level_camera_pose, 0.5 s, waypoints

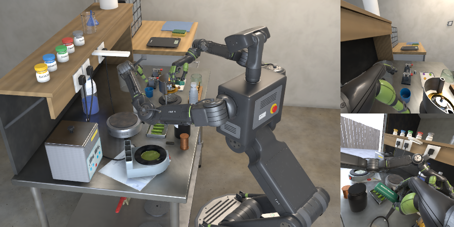R 25 870 1725, -10 87 -49, -93 -25 -25, 9, tips 11 35 125, 23 72 127, 5 46 105, -16 70 124, -21 38 54. L -169 905 1879, 46 79 40, 35 25 -90, 96, tips 15 12 123, 23 -105 124, 6 -107 125, -10 -41 66, -21 -39 60. Base. Camera 1873, -1 52 85, 100 2 0
R506717681490587451407475475009t500500500i500500500m500500500r500500500l500500500 L458726720546579540535525410096t500500500i500500500m500500500r500500500l500500500 B500500500

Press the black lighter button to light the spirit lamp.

R507724689489587451407474475000t498518494i499492499m500502503r502489497l500501500 Lt500501500i500500501r500500499
